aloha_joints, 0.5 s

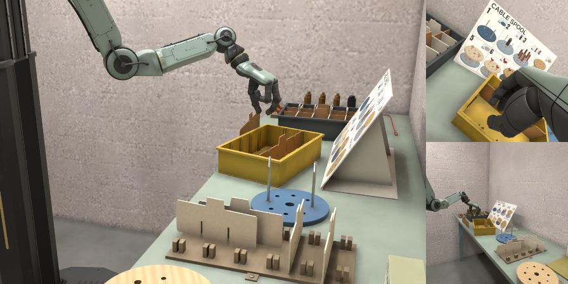R joints -20 17 89 -29 -76 44, 680 127 149, 7 -4 -100, 90 -42 8, 18, tips 19 37 148, 31 74 150, 8 75 149, -13 49 79. Torso joints 774. Base. Camera 568 -1422 541, -4 95 -31, 100 4 0
[-0.351, 0.301, 1.549, -0.510, -1.329, 0.777, 0.16, 0.019, 0.037, 0.148, 0.031, 0.074, 0.150, 0.008, 0.075, 0.149, -0.013, 0.049, 0.079, 0.774, 0.000, 0.000, 0.000]

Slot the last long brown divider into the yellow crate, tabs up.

[-0.531, 0.308, 1.540, -0.513, -1.351, 0.810, 0.16, 0.019, 0.037, 0.148, 0.031, 0.074, 0.150, 0.009, 0.075, 0.149, -0.013, 0.049, 0.079, 0.774, 0.000, 0.000, 0.000]
